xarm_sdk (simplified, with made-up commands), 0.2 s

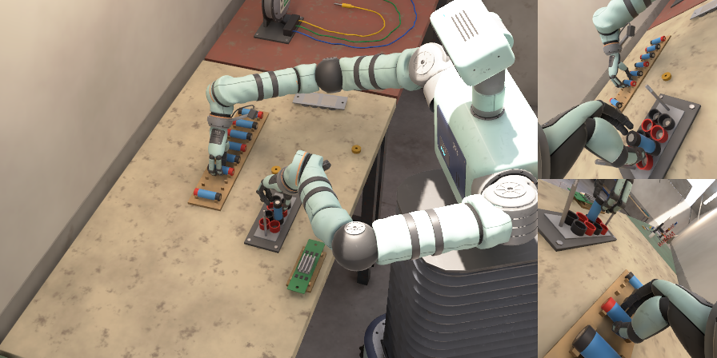R 593 -308 24, 1 0 -100, 46 89 0, 16, tips 13 24 104, 18 53 105, 3 53 105. L 475 -107 80, -1 0 -100, -71 70 1, 31, tips 13 -17 105, 17 -61 106, 3 -61 105. Base. Camera 625 1115 1422, -8 -70 -71, -99 16 -5
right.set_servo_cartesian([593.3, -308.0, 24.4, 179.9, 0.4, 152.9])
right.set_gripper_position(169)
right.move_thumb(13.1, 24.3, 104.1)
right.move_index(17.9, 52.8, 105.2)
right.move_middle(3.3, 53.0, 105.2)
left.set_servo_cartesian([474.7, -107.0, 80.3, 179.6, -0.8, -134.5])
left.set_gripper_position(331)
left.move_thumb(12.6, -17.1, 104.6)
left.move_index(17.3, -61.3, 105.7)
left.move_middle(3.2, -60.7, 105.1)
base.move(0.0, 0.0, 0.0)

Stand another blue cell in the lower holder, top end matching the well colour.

right.set_servo_cartesian([592.8, -307.6, 31.3, 180.0, -0.2, 152.4])
right.set_gripper_position(11)
right.move_thumb(15.0, 41.7, 98.2)
right.move_index(17.4, 41.3, 100.5)
right.move_middle(3.5, 46.3, 102.4)
left.set_servo_cartesian([474.2, -106.7, 86.6, 179.6, -0.7, -134.5])
left.set_gripper_position(316)
left.move_thumb(12.6, -18.2, 104.3)
left.move_index(17.3, -60.3, 105.7)
left.move_middle(3.2, -60.9, 105.1)
base.move(-0.1, -0.1, 0.0)
